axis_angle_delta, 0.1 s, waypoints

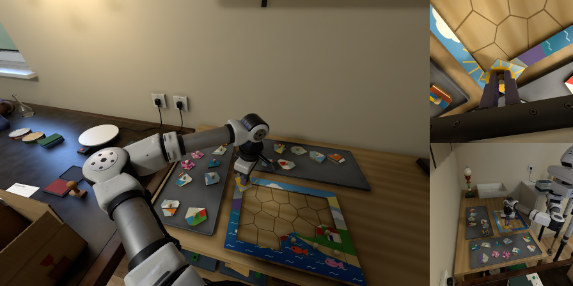R 665 -20 74, 0 0 -100, -92 39 0, 11. Base. Camera 255 15 561, 77 14 -62, 18 -98 0

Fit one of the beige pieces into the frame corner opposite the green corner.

position: 0.7 -2.6 -1.8; rotation: 0.00 0.00 -1.00 24.3; gripper: 0.0
base: 0.0 0.0 0.0
